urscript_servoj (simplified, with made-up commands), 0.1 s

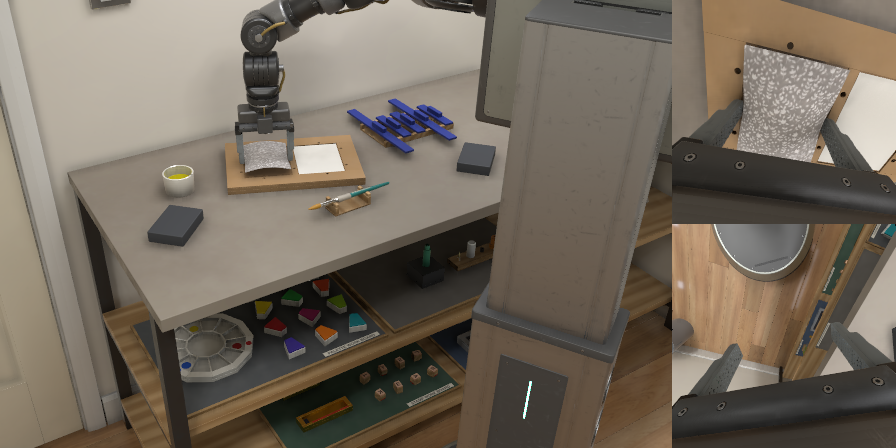R joints 101 -20 -125 113 -50 -4 -142, 314 42 945, 0 0 -100, 0 100 0, 110. L joints 72 46 130 73 61 -5 4, 203 727 833, 0 0 -100, 60 -80 0, 97. Torso joints 845. Base. Camera -1079 -151 1661, 73 40 -55, 48 -88 0
right: servoj([1.7693, -0.3493, -2.1791, 1.9802, -0.8759, -0.0759, -2.4704])
right: rq_move(0)
left: servoj([1.2513, 0.7966, 2.2711, 1.2822, 1.0621, -0.0865, 0.0753])
left: rq_move(29)
set_torso([0.845])
set_base([0.000, 0.000, 0.0000])

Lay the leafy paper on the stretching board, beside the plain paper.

right: servoj([1.7673, -0.3500, -2.1809, 1.9788, -0.8754, -0.0773, -2.4712])
left: servoj([1.2411, 0.7934, 2.2714, 1.2762, 1.0663, -0.0929, 0.0830])
left: rq_move(20)
